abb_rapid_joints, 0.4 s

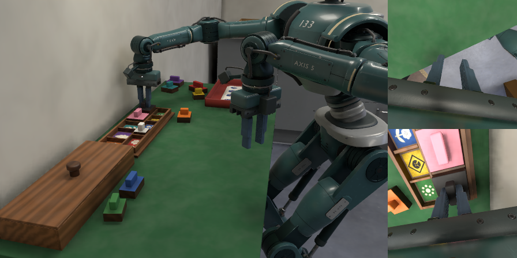R joints 84 29 -89 65 -94 86 -32, 582 -199 53, 0 0 -100, 93 -36 0, 15. L joints 82 82 -73 129 95 -97 -13, 329 329 140, 0 -1 -100, -87 -50 1, 31. Torso joints 315. Base. Camera 547 1057 490, -10 -91 -40, -99 11 0
T_ROB_R: MoveAbsJ [83.9,29.0,-88.6,65.5,-94.2,86.1,-32.4], vmax, fine, tool0;
T_ROB_R: g_MoveTo 14.9;
T_ROB_L: MoveAbsJ [81.7,82.1,-73.1,128.8,95.0,-97.4,-13.3], vmax, fine, tool0;
T_ROB_L: g_MoveTo 31.0;
Set_torso [315.2];
Set_base [0.0,0.0,0.0];

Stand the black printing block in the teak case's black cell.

T_ROB_R: MoveAbsJ [83.3,28.9,-88.8,65.3,-94.5,85.4,-32.5], vmax, fine, tool0;
T_ROB_R: g_MoveTo 0.0;
Set_base [-0.2,0.0,0.0];
